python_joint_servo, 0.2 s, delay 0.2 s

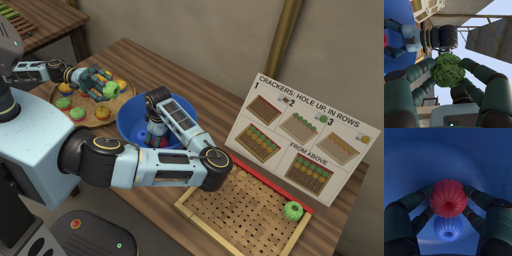R joints 59 60 -71 123 -107 91 64, 387 -210 26, 0 0 -100, -100 7 0, 43, tips 19 -29 130, 19 30 131, -19 29 131, -19 -29 131. L joints 48 54 -66 121 -20 32 -93, 370 -31 231, -6 -99 8, 0 8 100, 38, tips 18 27 131, 19 -27 130, -19 -28 131, -19 28 131. Torso joints 596. Base. Camera -223 -549 908, 62 22 -75, 40 -91 6
right.servo_j([1.027, 1.050, -1.236, 2.149, -1.866, 1.591, 1.117])
right.gripper.move(0.043)
right.move_thumb(0.019, -0.029, 0.130)
right.move_index(0.019, 0.030, 0.131)
right.move_middle(-0.019, 0.029, 0.131)
right.move_ring(-0.019, -0.029, 0.131)
left.servo_j([0.842, 0.948, -1.145, 2.117, -0.354, 0.562, -1.627])
left.gripper.move(0.038)
left.move_thumb(0.018, 0.027, 0.131)
left.move_index(0.019, -0.027, 0.130)
left.move_middle(-0.019, -0.028, 0.131)
left.move_ring(-0.019, 0.028, 0.131)
torso.move(0.596)
base.move(0.000, 0.000, 0.000)

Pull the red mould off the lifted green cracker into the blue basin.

right.servo_j([1.016, 1.050, -1.242, 2.145, -1.880, 1.578, 1.116])
right.gripper.move(0.028)
right.move_thumb(0.019, -0.023, 0.129)
right.move_index(0.019, 0.020, 0.129)
right.move_middle(-0.019, 0.019, 0.129)
right.move_ring(-0.019, -0.019, 0.129)
left.servo_j([0.841, 0.947, -1.145, 2.116, -0.354, 0.563, -1.628])
left.gripper.move(0.023)
left.move_thumb(0.019, 0.020, 0.129)
left.move_index(0.020, -0.016, 0.128)
left.move_middle(-0.018, -0.015, 0.127)
left.move_ring(-0.018, 0.015, 0.127)
